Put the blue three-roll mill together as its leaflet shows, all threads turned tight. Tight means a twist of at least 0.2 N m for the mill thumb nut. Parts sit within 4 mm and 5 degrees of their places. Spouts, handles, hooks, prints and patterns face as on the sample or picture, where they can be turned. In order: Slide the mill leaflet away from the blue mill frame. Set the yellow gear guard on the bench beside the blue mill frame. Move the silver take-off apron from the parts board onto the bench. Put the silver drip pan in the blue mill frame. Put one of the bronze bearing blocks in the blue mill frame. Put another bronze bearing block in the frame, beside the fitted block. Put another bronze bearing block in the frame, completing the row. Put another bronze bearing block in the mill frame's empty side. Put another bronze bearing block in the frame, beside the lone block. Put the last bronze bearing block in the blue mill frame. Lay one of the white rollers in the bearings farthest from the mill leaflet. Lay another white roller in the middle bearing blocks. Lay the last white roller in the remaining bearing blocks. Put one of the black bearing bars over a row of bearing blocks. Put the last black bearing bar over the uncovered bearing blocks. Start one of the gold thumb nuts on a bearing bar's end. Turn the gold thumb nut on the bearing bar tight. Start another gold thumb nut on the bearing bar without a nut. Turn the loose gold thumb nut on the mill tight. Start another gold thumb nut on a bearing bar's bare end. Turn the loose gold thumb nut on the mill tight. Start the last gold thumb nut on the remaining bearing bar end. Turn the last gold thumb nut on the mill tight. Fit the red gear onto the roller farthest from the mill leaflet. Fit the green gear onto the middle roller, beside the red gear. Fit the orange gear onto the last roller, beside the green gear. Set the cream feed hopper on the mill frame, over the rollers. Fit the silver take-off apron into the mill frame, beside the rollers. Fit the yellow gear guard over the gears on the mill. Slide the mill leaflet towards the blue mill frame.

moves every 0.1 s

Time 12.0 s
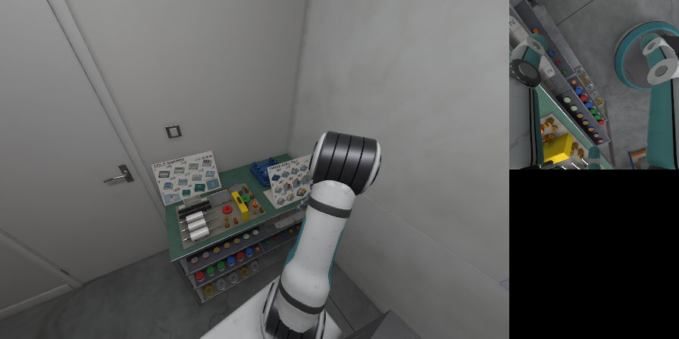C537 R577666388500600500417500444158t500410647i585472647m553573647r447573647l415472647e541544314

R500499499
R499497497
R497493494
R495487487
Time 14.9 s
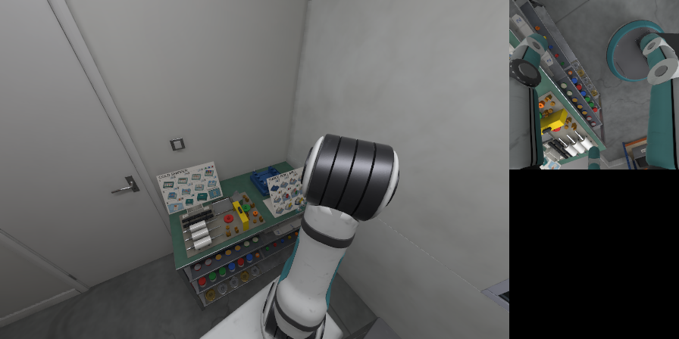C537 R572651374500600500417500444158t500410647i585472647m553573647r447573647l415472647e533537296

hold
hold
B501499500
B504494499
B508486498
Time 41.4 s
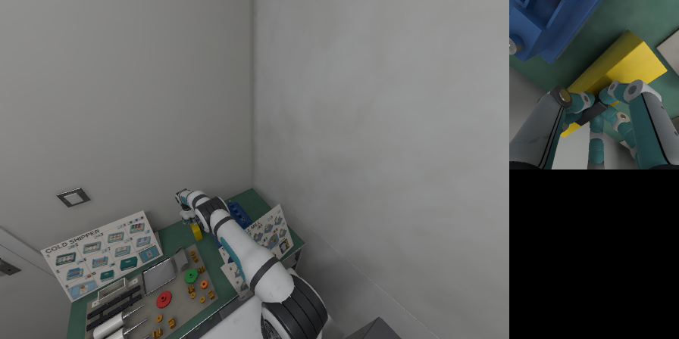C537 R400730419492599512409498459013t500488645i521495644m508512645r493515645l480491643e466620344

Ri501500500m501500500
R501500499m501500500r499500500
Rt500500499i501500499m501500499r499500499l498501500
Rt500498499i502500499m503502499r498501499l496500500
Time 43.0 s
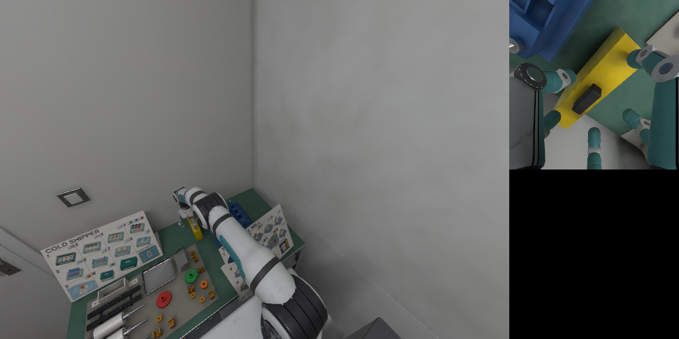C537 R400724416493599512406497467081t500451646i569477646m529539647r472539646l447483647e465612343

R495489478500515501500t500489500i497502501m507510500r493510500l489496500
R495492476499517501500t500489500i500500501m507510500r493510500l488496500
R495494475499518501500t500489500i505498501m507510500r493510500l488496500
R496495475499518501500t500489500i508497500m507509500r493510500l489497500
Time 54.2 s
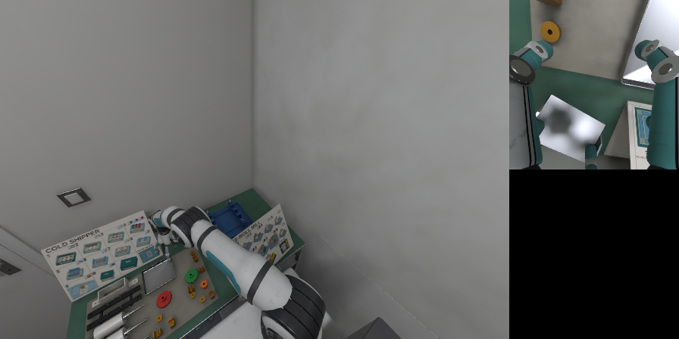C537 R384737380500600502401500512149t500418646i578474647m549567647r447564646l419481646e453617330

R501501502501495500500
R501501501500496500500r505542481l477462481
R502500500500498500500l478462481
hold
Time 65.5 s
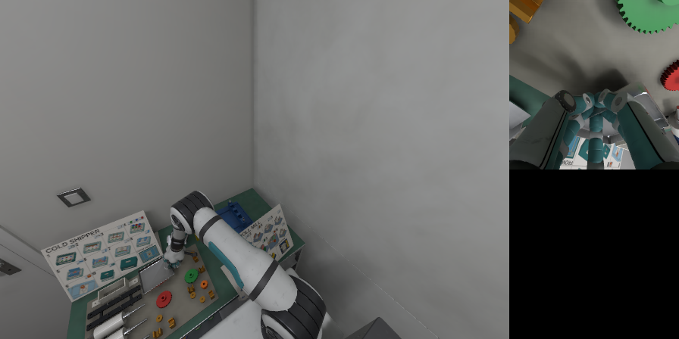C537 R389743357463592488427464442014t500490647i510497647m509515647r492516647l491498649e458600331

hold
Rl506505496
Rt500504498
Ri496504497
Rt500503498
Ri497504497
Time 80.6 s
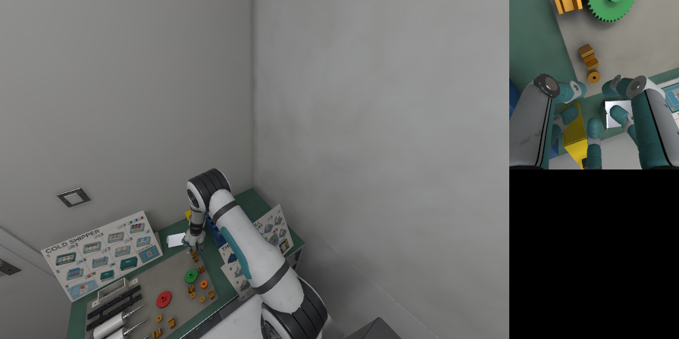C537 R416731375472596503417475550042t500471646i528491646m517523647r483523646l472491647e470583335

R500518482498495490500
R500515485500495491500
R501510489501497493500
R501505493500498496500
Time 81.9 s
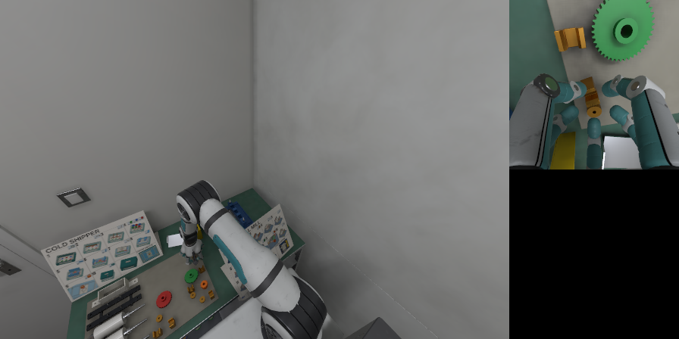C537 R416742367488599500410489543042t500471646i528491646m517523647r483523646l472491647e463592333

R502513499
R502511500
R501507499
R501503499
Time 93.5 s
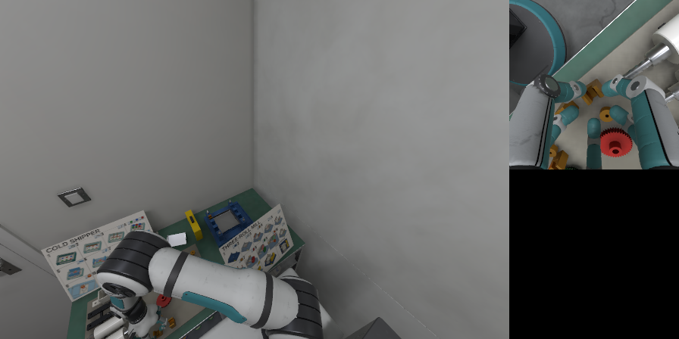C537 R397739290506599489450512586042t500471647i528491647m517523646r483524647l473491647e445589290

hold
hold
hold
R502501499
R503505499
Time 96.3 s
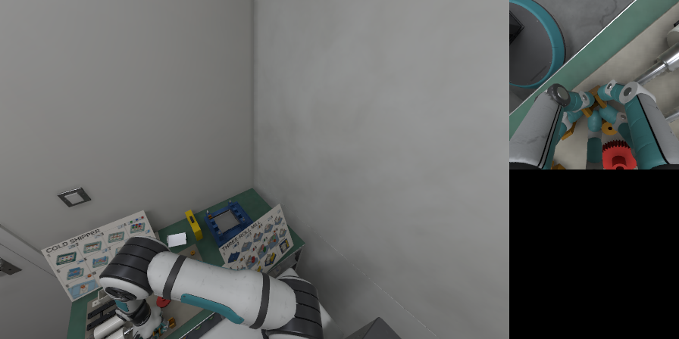C537 R398747290506599489450512586013t500487644i520493647m508513645r492512646l480493647e443594291

R501496500
R501492500
R502487500r503494496
R502484499
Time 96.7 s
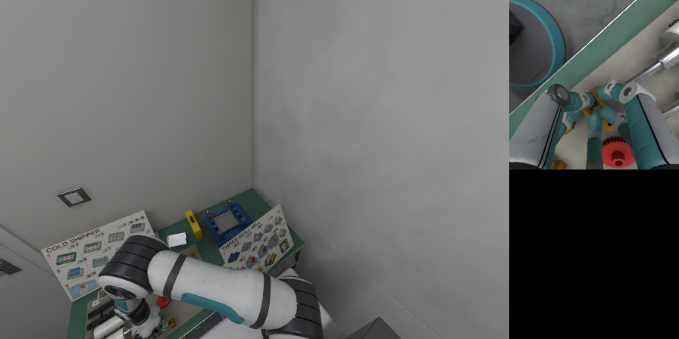C537 R398744290506599489450512586012t500487644i520493648m508512644r492512646l480493647e444592290

R501483499500500499500
R501486500
R501490500
R501494500
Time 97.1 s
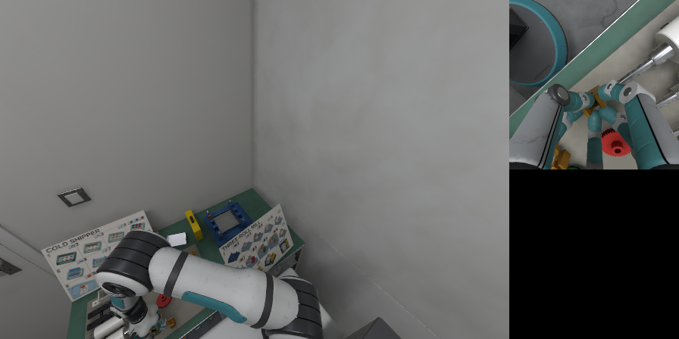C537 R398738290507599489450512586012t500487644i520493648m508512644r492512645l480493648e445588290

hold
hold
R503495504500502501500
R505490511500504501500
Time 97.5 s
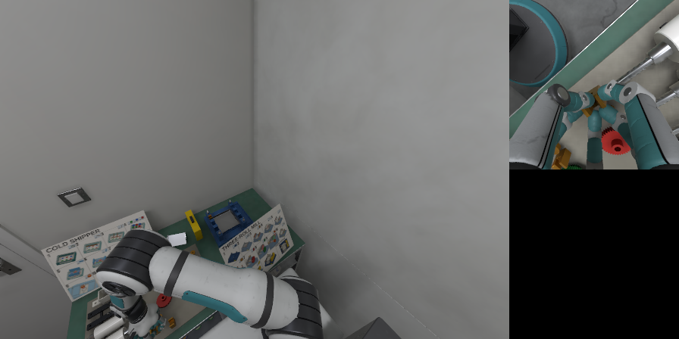C537 R399738291506599489451512586012t500487644i520493648m508512644r492512645l480493648e446587291

R508482521500508500500
R511475530500512500500
R513470536500514501500
R514468539500515501500
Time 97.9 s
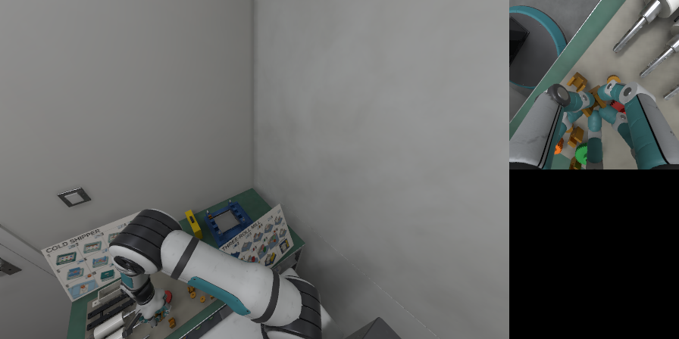C537 R402728303503599488466512593012t500487644i520493648m508512644r492512645l480493648e452578298

R515468540500516500500
R515470541499516500500
R515476543499516500500
R516483545500516500500
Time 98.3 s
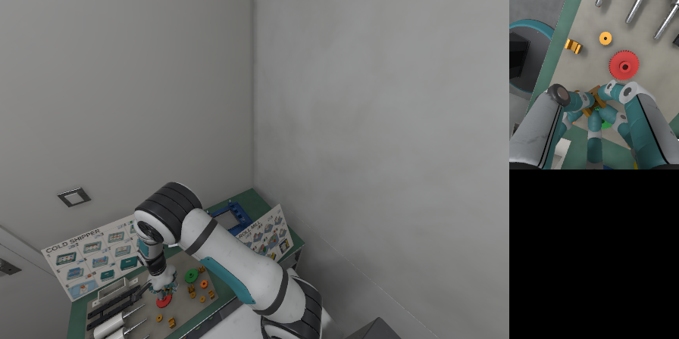C537 R408716322500599487490513599012t500487644i520493648m508512644r492512645l480493648e461569307

R517491548500516500500
R517496549500516501500
R517498550500516501500
R517499550500516500500
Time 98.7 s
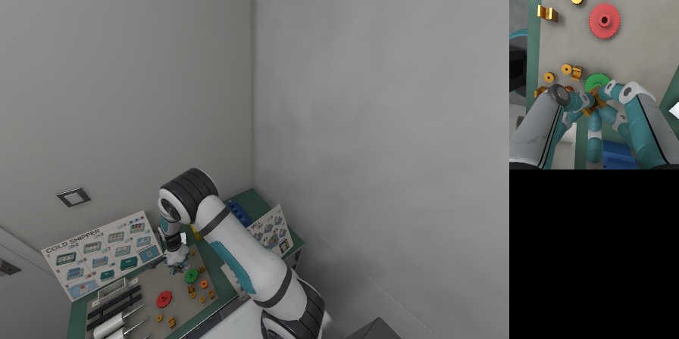C537 R414713341496599487512514598012t500487644i520493648m508512644r492512645l480493648e468569318

R517499550499516500500
R518498550499516500500
R518498550500516501500
R518499550500516501500
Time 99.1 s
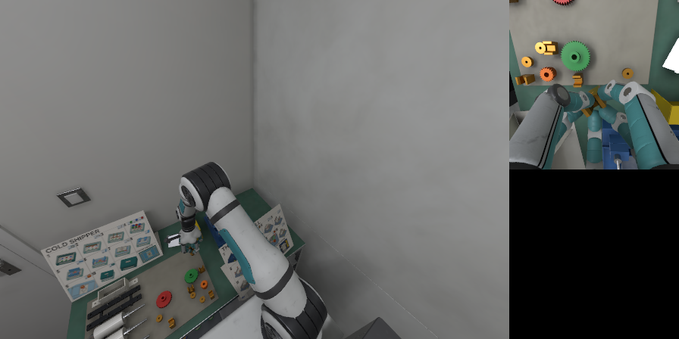C537 R422713366491599486538516591012t500487644i520493648m508512644r492512645l480493648e474572329

R517499550500516500500
R517500550499516500500
R517502550499516500500
R518503550500516500500
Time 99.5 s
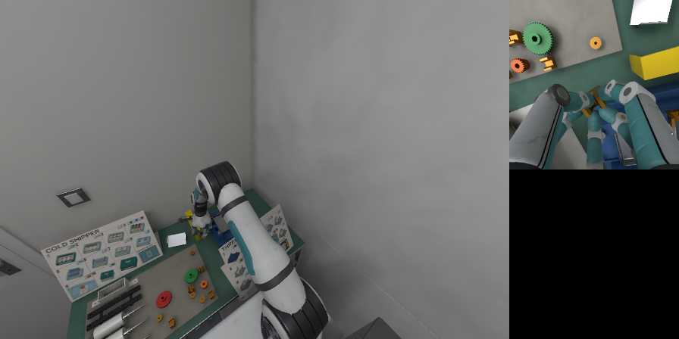C537 R428714389488598487560517578012t500487644i520493648m508512644r492512645l480493648e479579340

R518504549500516501500
R517505547500515501500
R514507540500513500500
R511508531500510500500
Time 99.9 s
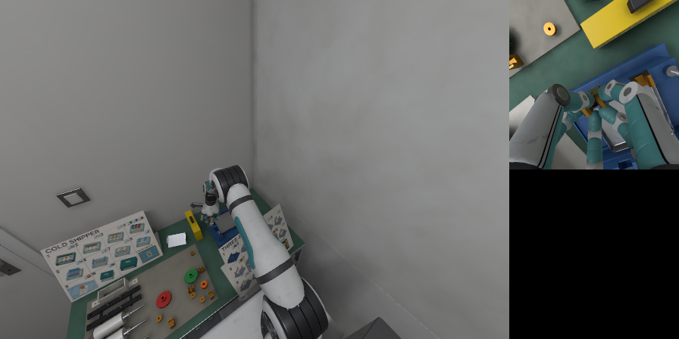C537 R434717409485598489576518562012t500487644i520493648m508512644r492512645l480493648e484589349

R507507519500506500500
R504505508500503500500
R502502502
hold
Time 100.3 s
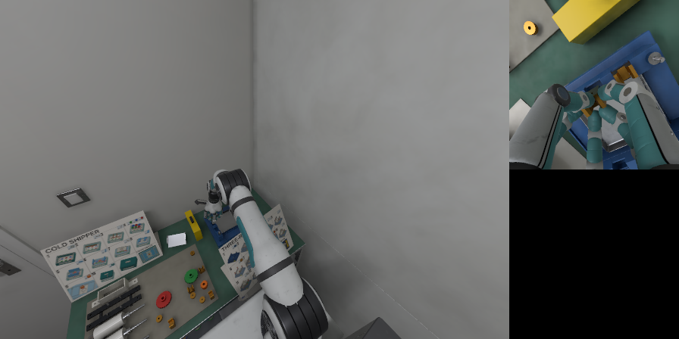C537 R436720415485598490580518558012t500487644i520493648m508512644r492512645l480493648e485594352

hold
hold
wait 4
R501500499500500501500
R501502500499500501500
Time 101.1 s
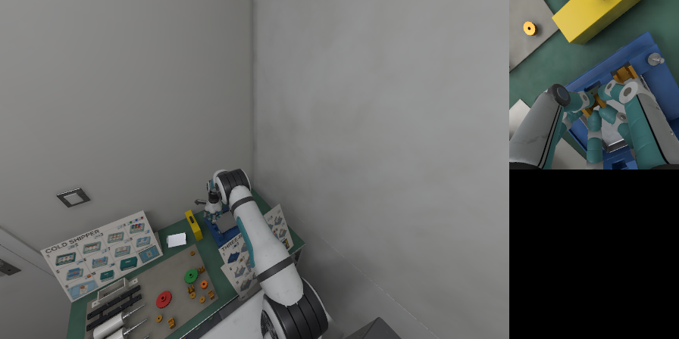C537 R436720415484598490579519558012t500487644i520493648m508512644r492512645l480493648e485594352

R501506500
R501508500
R501510499499500500500
R502510499
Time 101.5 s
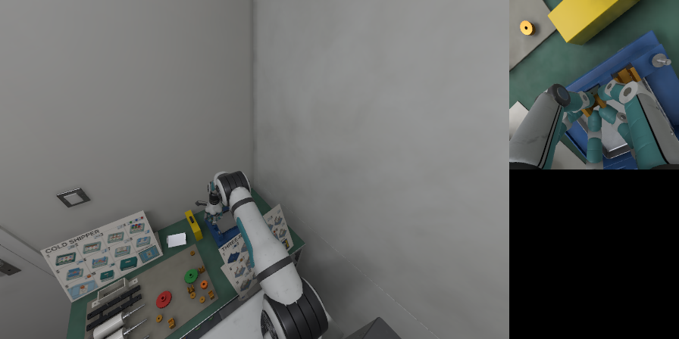C537 R436724415484598488579520557012t500487644i520493648m508512644r492512645l480493648e484598353

R502509500500500501500
R501507499
R501504499
R501502499
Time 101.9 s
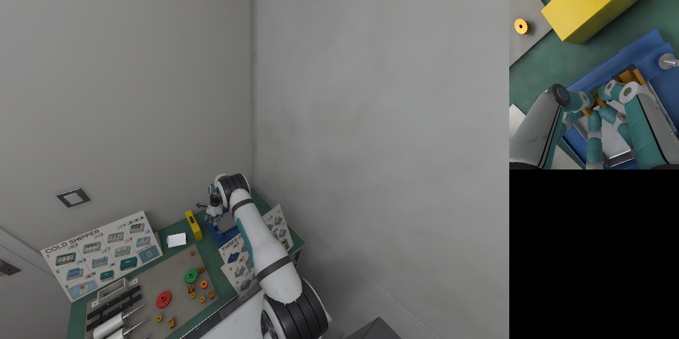C537 R436728415483598488579520557012t500487644i520493648m508512644r493512645l480493648e484601354

hold
hold
hold
Rt500499500i490504495m499497498r502496497l510504495
Rt500494501i496502497m503502500r498502499l503502497
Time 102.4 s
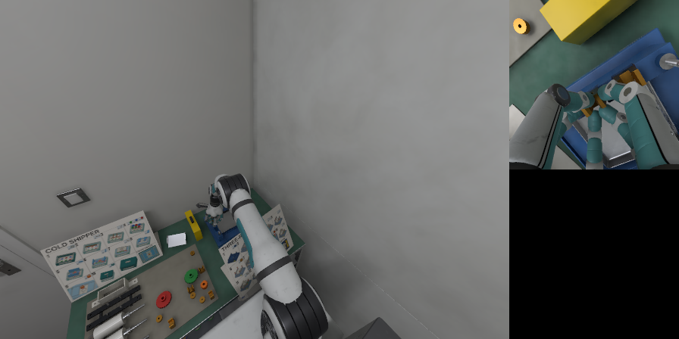C537 R436728415483598488579520557012t500487644i520493648m508512644r492512645l480493648e484601354

Rt500488503i503500499m507508502r493508502l496500499
Rt500487503i506499499m508510502r492510502l494499499
Rt500490502m507509502r492509502l494498500
Rt500496501m504505501r496505501
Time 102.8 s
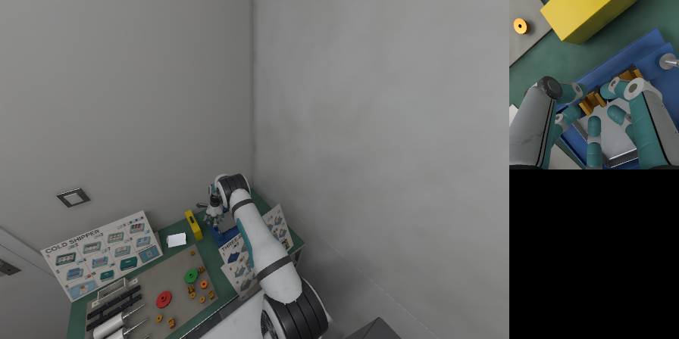C537 R436728415483598488579520557038t500473647i525492646m516522646r485522647l474492647e484601354

Rt500499500m501501501l498499500
hold
R501498500
R501495500
R500490497500499500500t500498500i501499500m501501500r499501500l499500500
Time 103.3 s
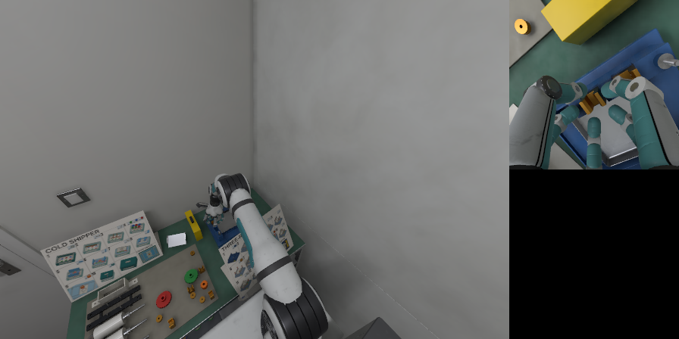C537 R436727415483598488579520557039t500473647i526492646m516522647r484523647l473491646e484600354

R499484493501498500500
R497480484501496500500
R495481472501492499500i501500500
R492485462502489499500
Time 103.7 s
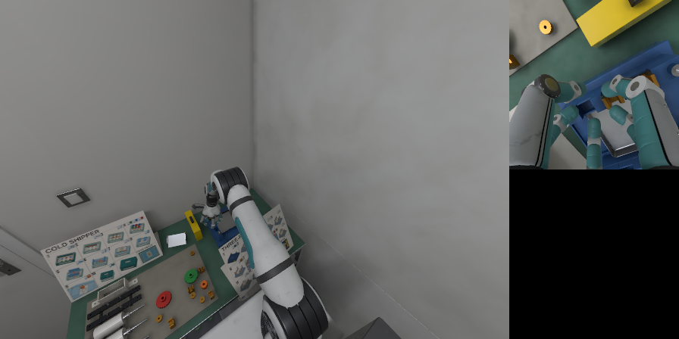C537 R434719406485598489574519565042t500471647i527491646m517523647r483524647l473491647e483591349

R490490454503487499500
R489493450503486499500
R489494448503485499500
R489496448503485499500
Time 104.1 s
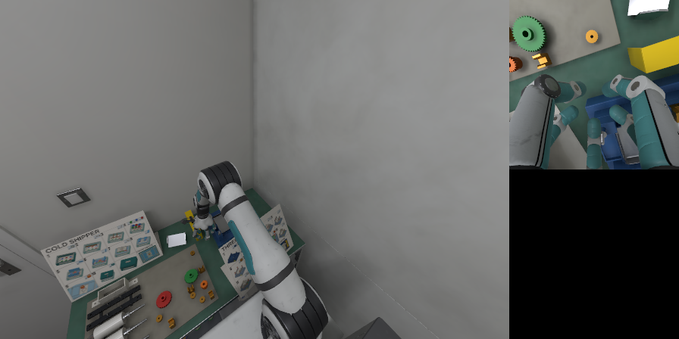C537 R429717384489599491558514581042t500471647i528491646m517523647r483524647l472491647e479578339

R489497449502485498500
R489498449502485498500
R489499449502485498500
R489499449502486498500
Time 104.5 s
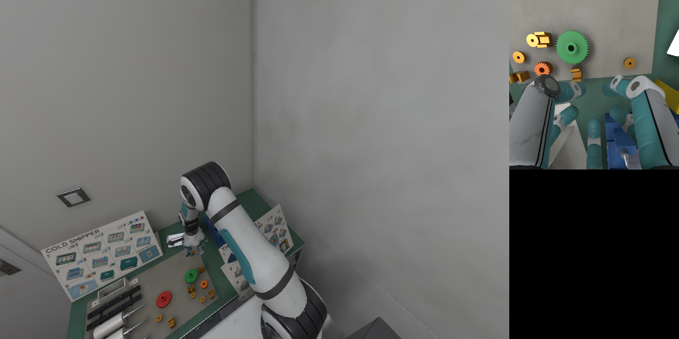C537 R424717361494600493538509592042t500471647i528491646m517523647r483524647l472491647e473571328

R489499449503486498500
R489499449503485498500
R489499449502485498500
R490501450502486497500
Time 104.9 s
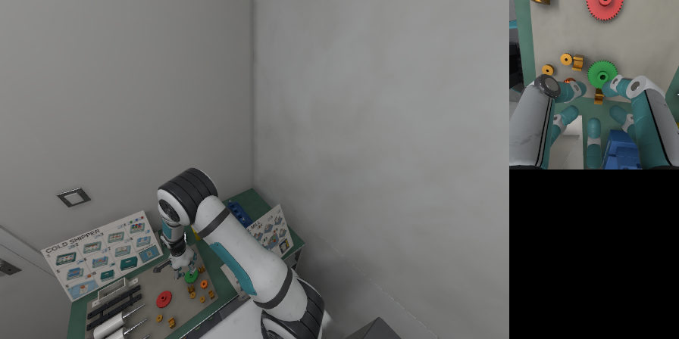C537 R419717339499600497516503599042t500471647i528491646m517523647r483524647l472491647e467567315

R490505451502486497500
R490512453502485497500
R490520455502486497500
R490525457502486497500
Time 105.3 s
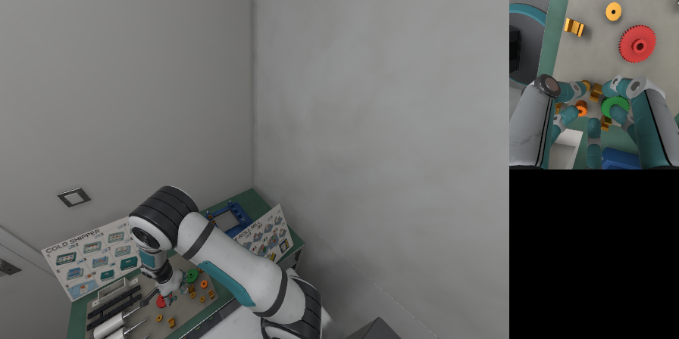C537 R415724318504600501494499600042t500471647i528491646m517523647r483524647l472491647e459570303

R491528458502485497500
R492528461502486497500
R493526465502488497500
R495520472502490498500
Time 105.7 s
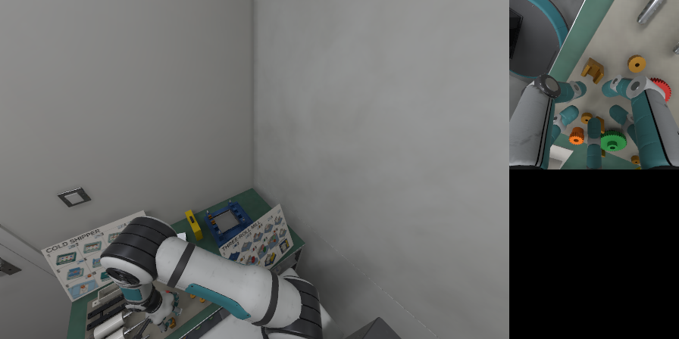C537 R411736302509599506474496596042t500471647i528491646m517523647r483524647l472491647e449580293

R497513481501494499500
R499506490500497500500
hold
R501499500
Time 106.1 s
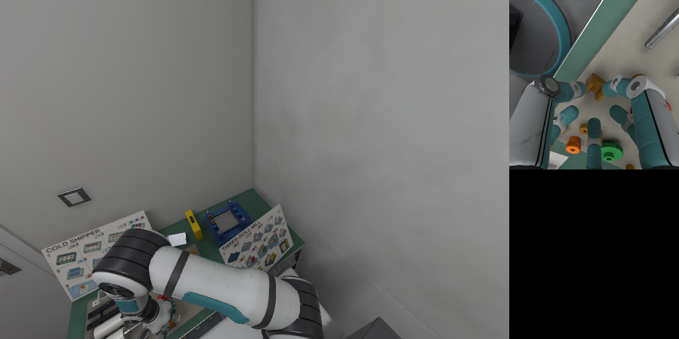C537 R410739298509599507470496595042t500471647i528491646m517523647r483524647l472491647e447584289

R501499500500500500500
hold
hold
R502501500
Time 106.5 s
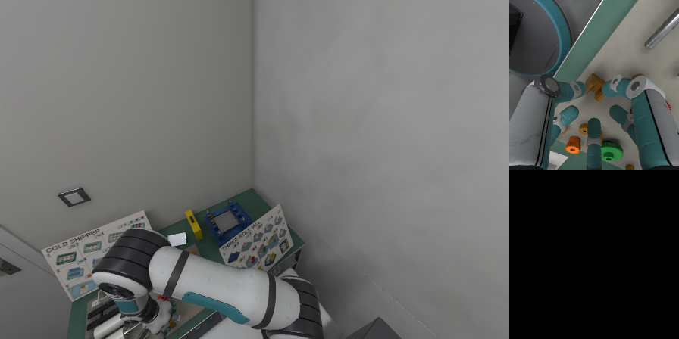C537 R410739298509599507469496595042t500471647i528491646m517523647r483524647l472491647e447584289

R502505500
R502509500
R502512500499501500500
R502513500
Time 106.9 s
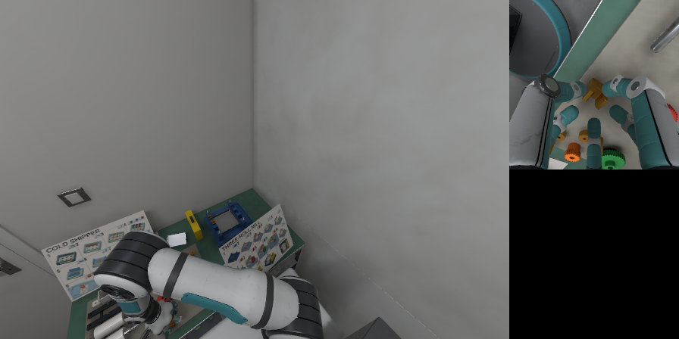C537 R411744298510599507470497595042t500471647i528491646m517523647r483524647l472491647e445587289

R502510500500500500500
R502506499
R501503499
hold
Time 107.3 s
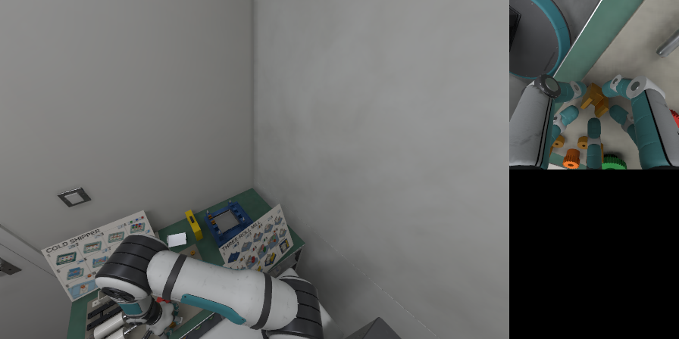C537 R411747298510599507470496595042t500471647i528491646m517523647r483524647l472491647e444590289

hold
Rt500502500i499500500m498498500r501498500l502500500
Rt500505500i495501500m496495500r503495500l505501500
Rt500509500i492503500m494492500r505492500l508502500
Rt500511500i490503500m493491500r507491500l510503500
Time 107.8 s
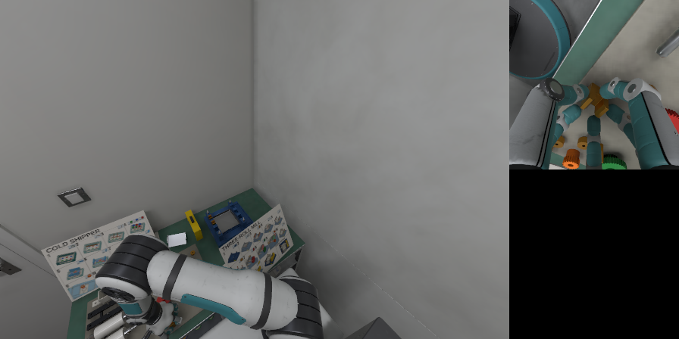C537 R411747298510599507470496595030t500477647i523493647m513518648r486519647l478492647e444590289

Rt500505500i490503500m496494499r504495499
Rt500500499i495502500m500499499r504495500l505502500
Rt500504498i499501499m497494497r502497498l502501499
Rt500508497i496501497m493490495r505494497l506502497
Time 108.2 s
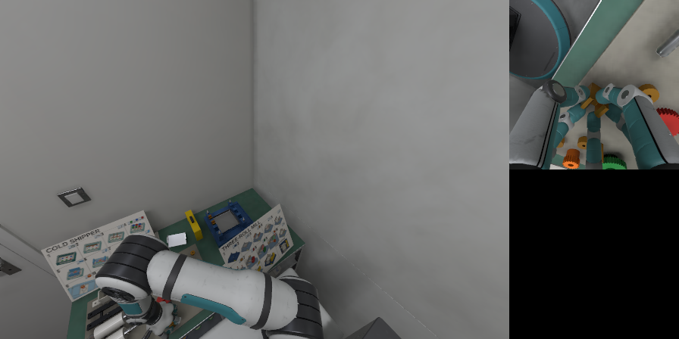C537 R411747298510599507470496595025t500478647i516495646m513518648r489515647l482494647e444590289

Rt500511496i493502495m491488493r506492494l509502495
Rr506493495
Ri496501498
R502498500m491489494
